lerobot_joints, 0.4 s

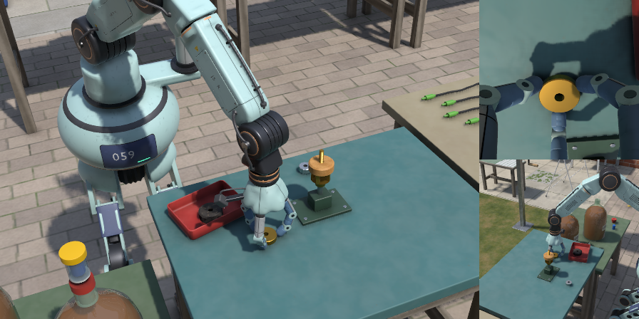R joints -23 41 88 -5 42 -120, 495 218 14, 0 0 -100, -83 56 0, 42, tips 0 -29 146, 26 15 146, -25 14 146. Torso joints 242. Camera 1332 -69 871, -77 22 -60, 31 95 -5
{"j1.pos": -22.6, "j2.pos": 41.5, "j3.pos": 87.6, "j4.pos": -5.3, "j5.pos": 42.4, "j6.pos": -119.9, "grip.pos": 30, "thumb_x.pos": 0.0, "thumb_y.pos": -28.9, "thumb_z.pos": 146.2, "index_x.pos": 25.5, "index_y.pos": 14.6, "index_z.pos": 146.0, "middle_x.pos": -25.2, "middle_y.pos": 14.2, "middle_z.pos": 145.9, "t1.pos": 241.9}

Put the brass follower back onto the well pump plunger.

{"j1.pos": -22.6, "j2.pos": 40.8, "j3.pos": 87.8, "j4.pos": -5.2, "j5.pos": 42.9, "j6.pos": -120.0, "grip.pos": 18, "thumb_x.pos": 0.0, "thumb_y.pos": -18.8, "thumb_z.pos": 142.7, "index_x.pos": 12.4, "index_y.pos": 6.9, "index_z.pos": 141.4, "middle_x.pos": -13.1, "middle_y.pos": 7.7, "middle_z.pos": 141.3, "t1.pos": 241.8}
